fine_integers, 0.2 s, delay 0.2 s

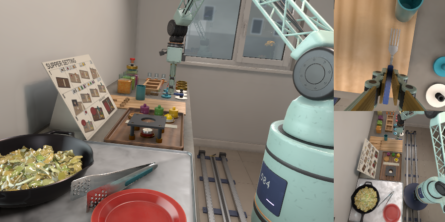R 288 -812 87, 1 0 -100, -24 -97 0, 13. Base. Camera 596 599 385, -20 -94 -28, -98 18 9
28774,-81225,8730,31149,-3871,107,1278,0,0,0

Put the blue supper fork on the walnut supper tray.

32099,-72105,10387,31236,-3864,16,819,6,18,3
